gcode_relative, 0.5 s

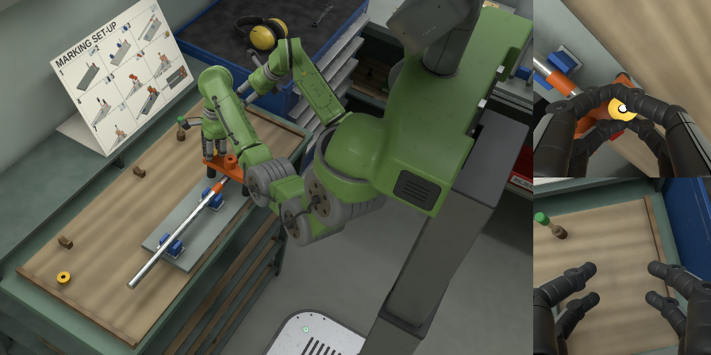R 552 -283 181, 48 -9 -87, -18 -98 0, 52, tips 19 -34 146, 18 35 147, -18 34 146, -18 -34 146. L 534 -73 126, 0 0 -100, 72 -69 0, 0, tips 22 -4 141, 18 -12 147, -18 -1 143, -18 9 147. Base. Camera -74 878 1315, 28 -60 -75, -86 -51 10

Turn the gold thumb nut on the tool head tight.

T1 G91 G1 X-0.2 Y1.1 Z0.4
T2 G91 G1 X-0.7 Y0.9 Z0.6 A-0.2 B-0.2 C-37.4 S0.0
T2 M100 (thumb) -0.3 -1.0 -0.5
T2 M100 (index) 0.0 1.0 -0.5
T2 M100 (middle) 0.0 1.2 -0.5
T2 M100 (ring) 0.0 -1.2 -0.5
M100 (base) -0.1 0.2 0.1
